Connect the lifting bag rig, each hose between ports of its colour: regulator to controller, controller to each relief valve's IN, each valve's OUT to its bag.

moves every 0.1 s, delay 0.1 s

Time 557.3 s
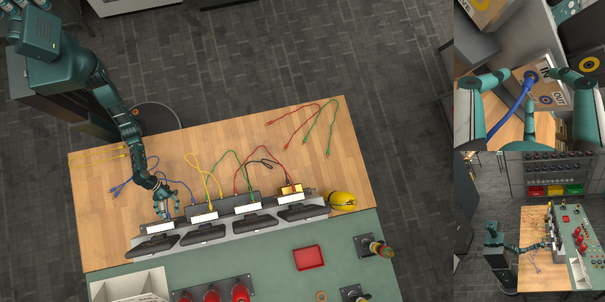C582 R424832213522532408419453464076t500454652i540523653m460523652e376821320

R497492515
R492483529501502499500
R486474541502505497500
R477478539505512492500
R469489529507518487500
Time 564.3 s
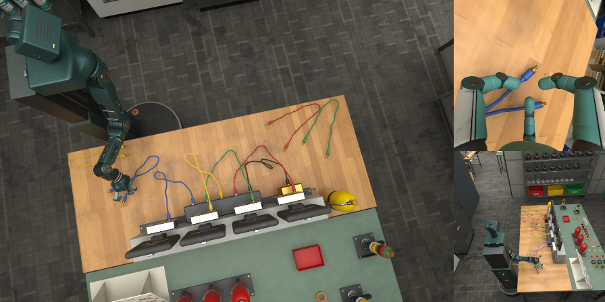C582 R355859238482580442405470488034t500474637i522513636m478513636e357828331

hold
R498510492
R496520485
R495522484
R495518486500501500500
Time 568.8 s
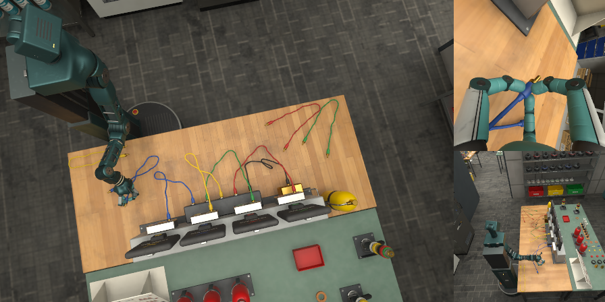C582 R366848228490569428409464478014t500483636i510506633m485509636e359826327

R549479488489484501500t500507495i499500500m510492492
R550484481492486500500t500508495i497499500m511492491
R549488475493488499500t500509494i496498499m512491490
R546492472494490499500t500508495i498499500m511491491
R537495476496493499500t500509494i496499499m512490489
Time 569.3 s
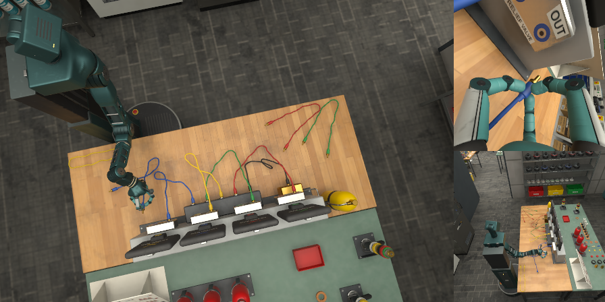C582 R393837220511554416418457462014t500483636i510506633m485509636e366824322

R526497483498495499500t500510493i495498498m514490488
R513498492i495498498m514489488
R504499498t500507495i499500501m510491491
Ri500501501m510491491
Ri500501501m510491491
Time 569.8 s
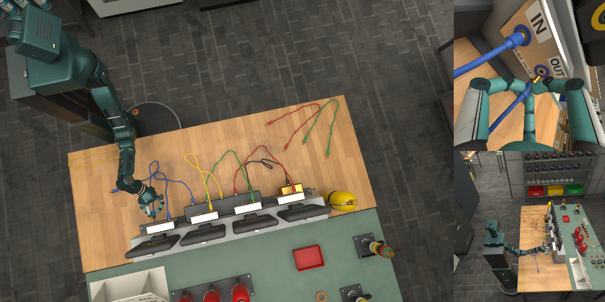C582 R406835212518550415421457457014t500484636i510506633m485509636e370819315

Ri500501501m510491491
R501499496i500501501m510491491
R502499493m510491491
R502499493i500501502m510491491
R502499494i500501502m510491491
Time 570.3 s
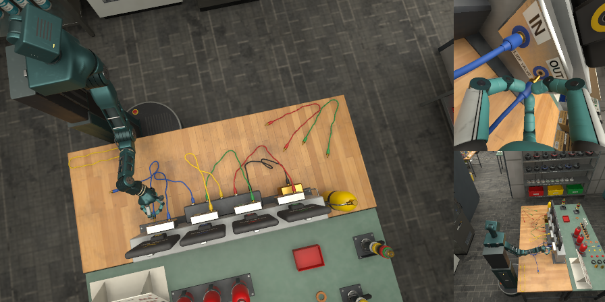C582 R406835211519550416421457457014t500483636i511506633m485509636e370818314

R501499495m510491491
R501500496i499501501m510491491
R500498497499499499500i499501500m510491490
R500496498i499501500m510490490
R500494498497499499500i499501500m511490490
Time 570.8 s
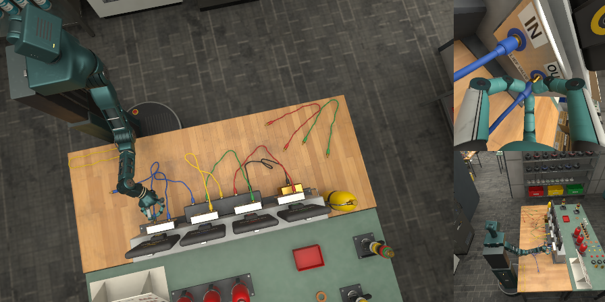C582 R407834208519550415421457457015t500483636i511507634m485509636e370817312

R501493498495500499500t500508495i498500500m511490490
R501495498494500498500t500509494i493496494m512490490
R501497498493500498500t500510494i492496493m513490489
Rt500510493m513490489
R500499498498500500500i498499499m513489489
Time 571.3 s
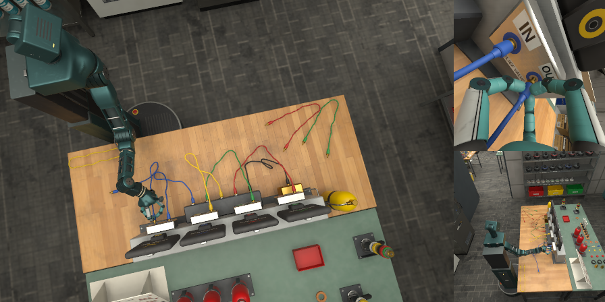C582 R407832208521542412420456460012t500483636i508505631m485509635e370818314

Ri499500501m513489488
Ri500500502m513489488
Rt500513491i497498500m516487484
R500499499t500518486i490494494m523484476
R500498500t499519485i490494493m523484475
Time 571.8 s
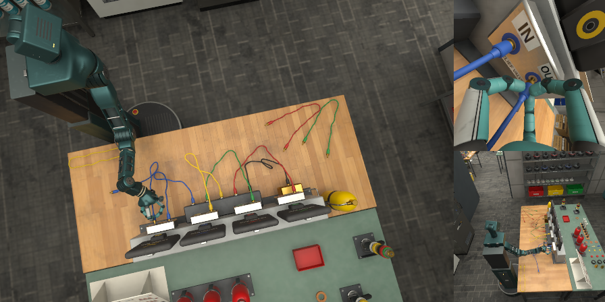C582 R407832208521541411420455460012t500483636i507504631m485509636e370819314

R500498499i490494494m523484476
R500498497500500500500t499517486i491495495m521484478
R500498496i492496496m521485479
R500498494t499516487i493496497m520485480
R501499493i494497497m519485480
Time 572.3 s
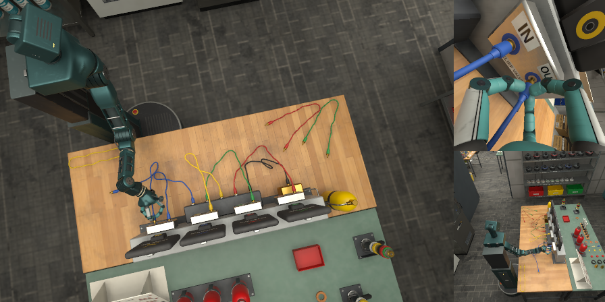C582 R407832208521541411420455460012t500484636i507504631m484509636e370818314

R501499493i495497498m519485481
R501500496t499515488m519486481
Ri496498499m519486481
R500500498i496498499m518486481
Ri496498499m518486482
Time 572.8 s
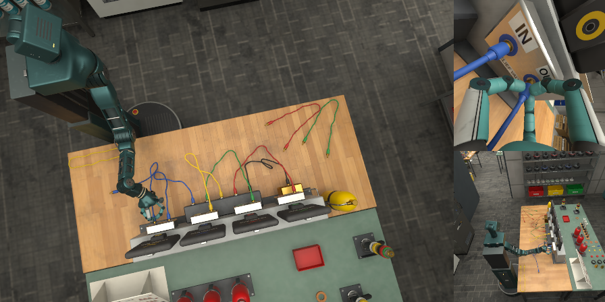C582 R407832206521541411420455460012t500484636i508504632m484509636e370818313

Rt499514489i496498499m518486482
Ri496499499m518486482
Rm518486482
Ri496499498m517486482
Ri497499498m517486483
Ri497499498m517486483
Rt500513490i497499498m516488484
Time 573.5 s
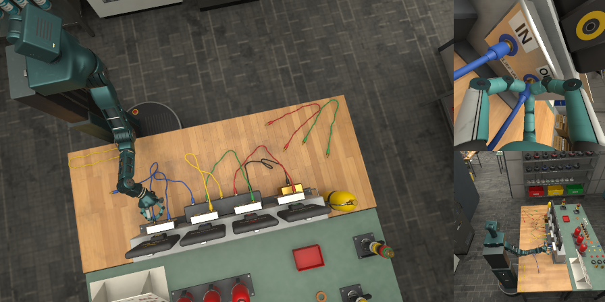C582 R407832206521541411420455460013t500484636i508505633m484509635e370818313

R500500499t500506496i498499499m508494494
R499500501t500499500i500500501m501500500
Ri501501500m499500500
Rt500498500i502501500m498501500
R499500504498500500500t500498500i503502500m498501500
R499501508496501499500t500496500i504502500m497502500
R499502511495501499500t500494500i509505501m495503500
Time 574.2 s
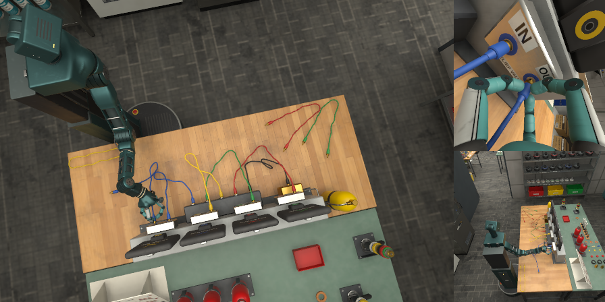C582 R407832207521540411420454461017t500481636i510506634m483510636e370818314

R499501511494501499500t500496500i509505502m496502500
R499501508m499501500
R499501504498500500500i504502502m500500501
hold
R500500499
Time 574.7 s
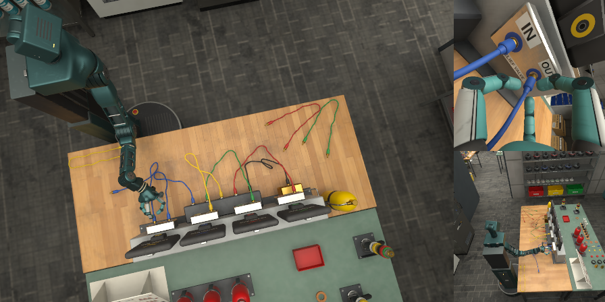C582 R406832211520533408419453466030t500476636i519511636m479512636e369823321

Rt500502500i499500500m501499500
Rt500506500i496498500m505497500
hold
Ri496498500m505497500
Rt500503500i496498500m505497500
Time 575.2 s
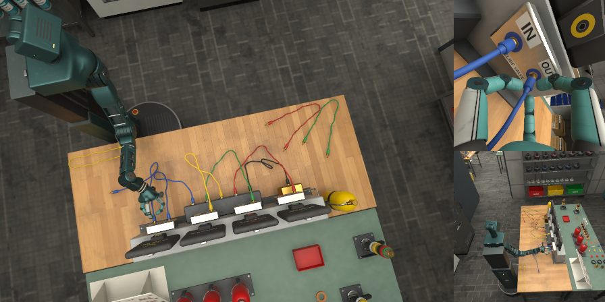C582 R406832211520532408419453466023t500481636i517510636m482510637e369823321

Rt500503500i496498500m505497500
Rt500503500i496498500m505497500
Rt500504500i496498500m505497499
Rt500504500i496498500m505497500
Rt500504500i496498500m505497500
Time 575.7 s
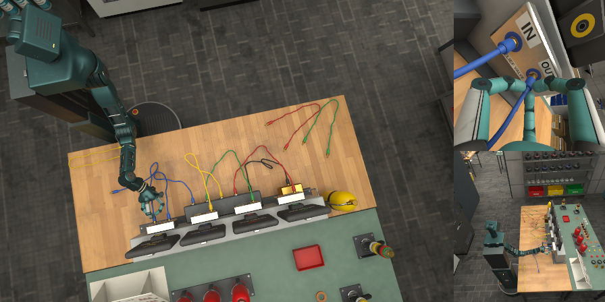C582 R406832211520532408419453466011t500485636i512507636m489507637e369823321

Rt500504500i496498500m505497500
Rt500505500i496498500m505497499
R501500499t500501499i496497500m506497499
Ri496497500m502499499
Ri496497500
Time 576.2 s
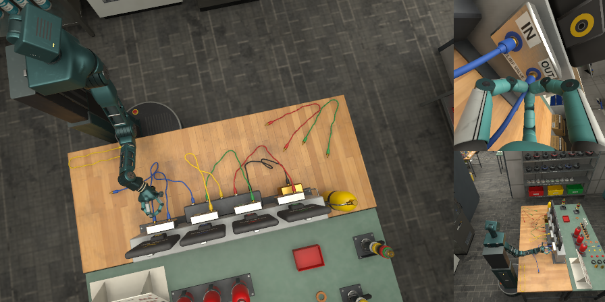C582 R406832211520532408419453466003t500488638i507504637m491505638e369823321

Ri495497500
Rt500503498i498499498m504498497
Rt500514490i485491485m518490484
Rt500523480i476486469m528484468
Rt500526474i472484459m532482458
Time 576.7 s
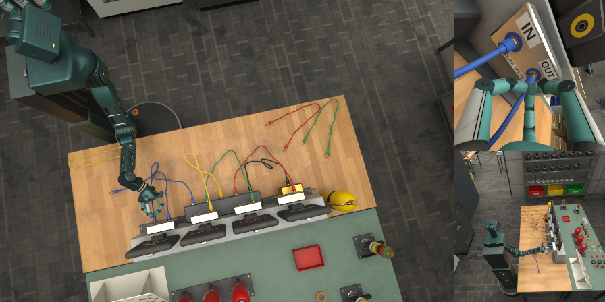C582 R406832211520532408419453466000t500490636i503502636m491505636e369823321

Rt500524476i472484460m532482460
R501500498t500524477i473484461m532482461
R501501496
R501501493
R502502490
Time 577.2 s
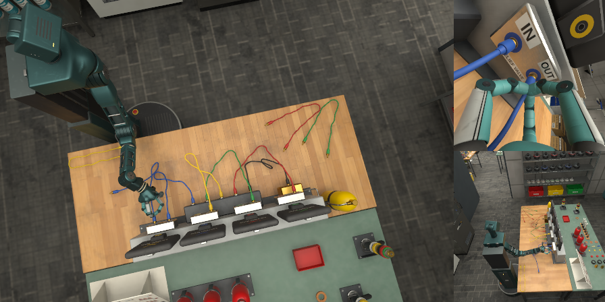C582 R406832211520532408419453466000t500491635i502501635m491505636e369823321

R502502487
R503503486t500524478
R503504486
Rm532482462
R503504488
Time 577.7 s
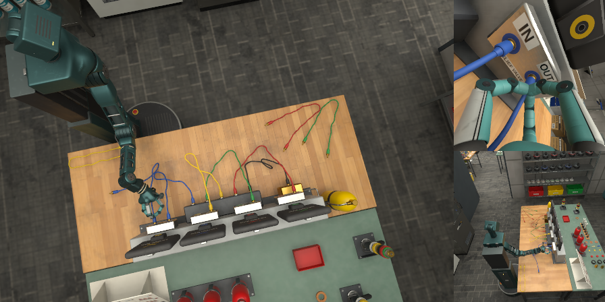C582 R406832209520532407419453466000t500491634i501501635m491505635e369821319

hold
hold
R501502494i473485463
R500500499500500500500
R499500501
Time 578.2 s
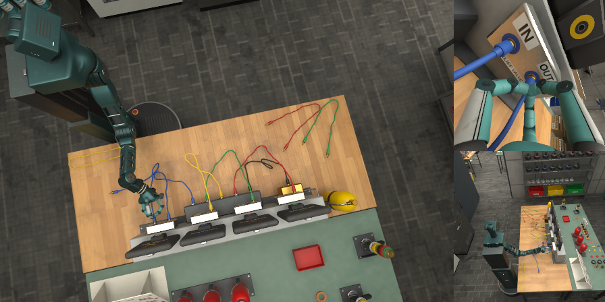C582 R406832209520532407419452466000t500491634i501501634m492505635e369822319

R499500502
hold
R500500501
Ri473484461m532482461
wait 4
R500499501
hold
Rt500524477
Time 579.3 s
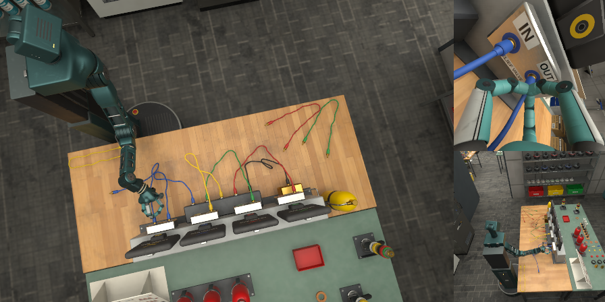C582 R406832209520532407419453466000t500491635i501501635m492505636e369822320

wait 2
Rt500521481i476486467m529483466
Rt500508491i491495485m515491484
Rt500491501i512507499m495503498
Rt500483503i521512501m486508500
Rt500481504i523513502m484509502
Rt500488501i514508503m487508502
Rt500497499i505503501m495503501
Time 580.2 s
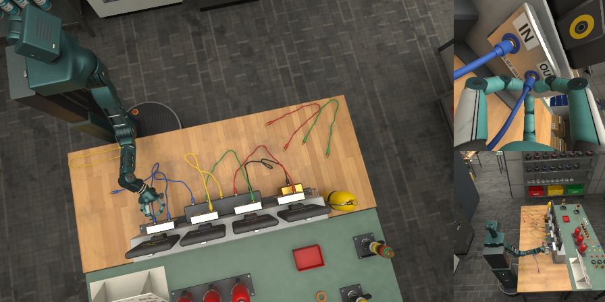C582 R406832210520532407419453466027t500476637i518510635m482511635e369822320

Rt500502499i500500501m500500501
hold
Rm501499500
hold
hold
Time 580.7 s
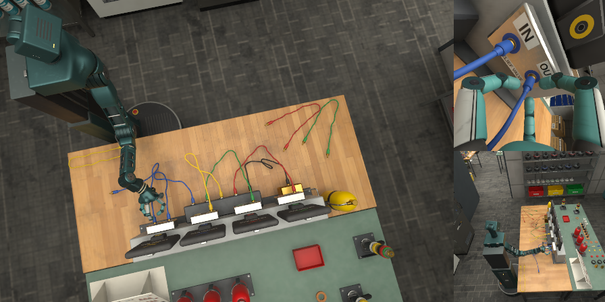C582 R406832210520532407419453466035t500474636i523513637m477513637e369822320

R500498503
R499496508
R497489518
R494480529
R491480538499499501500
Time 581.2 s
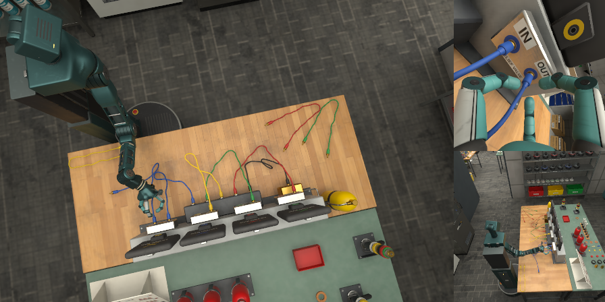C582 R405828215521532407419453466035t500474636i522513637m478513636e368824323

R489489542498497502500
R489501535498496502500
R491512521499497502500
R494514510499498502500
R497508503
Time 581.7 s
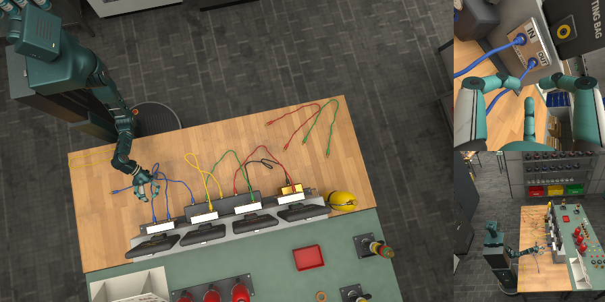C582 R400827232524530408422449463035t500474636i522513637m478513636e365830336

hold
hold
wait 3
R500500499
hold
hold
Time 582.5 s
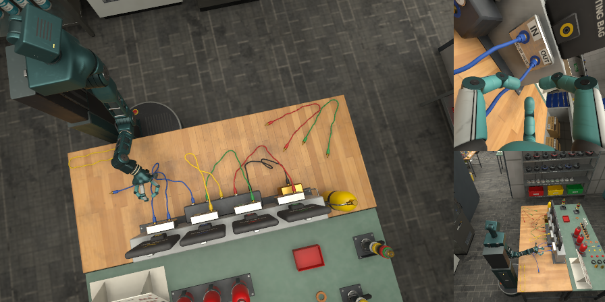C582 R400828232524530408423448463035t500474636i522513637m478513636e364830338

hold
R500498500
R500494500e500494499
R500488500e500487499
R500483500e500481500
R500479500e500479499
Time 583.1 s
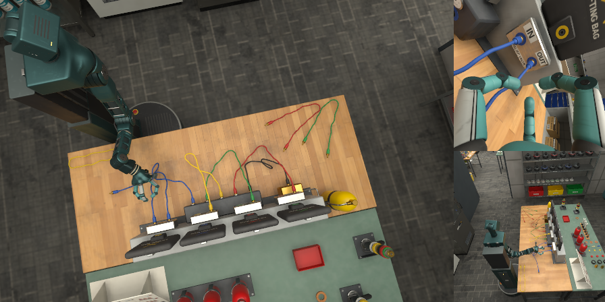C582 R400824232524530408423448463035t500474636i522513637m478513636e364828338

R500474500e500478497
R500474500e500479497
R500478500e500479498
R500480500e500480499
R500481500e500480500
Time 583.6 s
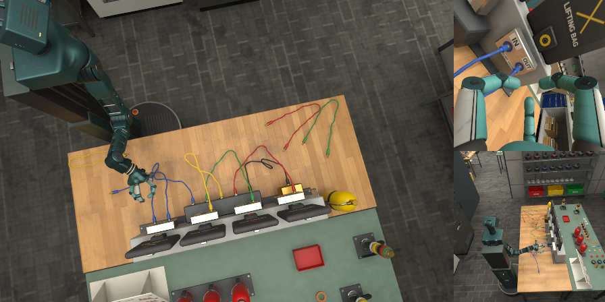C582 R400812232524530408423448463035t500474636i522513637m478513636e365816337

R500480501e500480500
R500481501e500480500
R500481500e500480500
R500481500e500480500
R500480500e500480499
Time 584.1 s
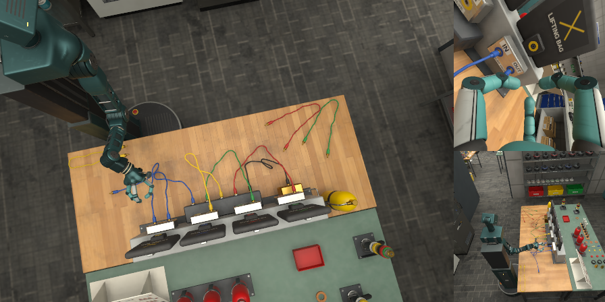C582 R400801232524530408423448463035t500474636i522513637m478513636e365805337

R500481500e500480500
R500480500e500479500
R500480500e500479500
R500480500e500479500
R500482500e500480501
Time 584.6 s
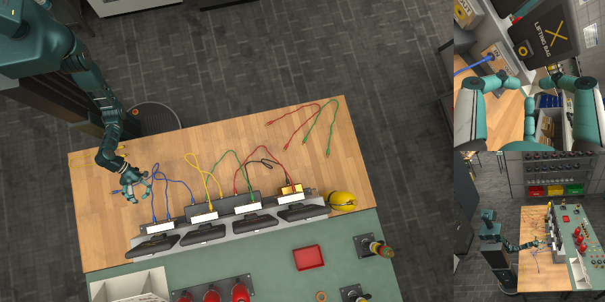C582 R400790232524530408423448463035t500474636i522513637m478513636e365794337

R500486501e499481502
R500492501e500488502
hold
hold
hold
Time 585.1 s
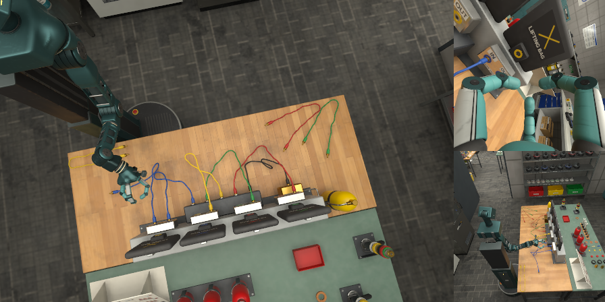C582 R400785232524530408423449463035t500474636i522513637m478513636e364787338

B501500496
B504500488
B507500479
R500500500 B510500470
B512500462
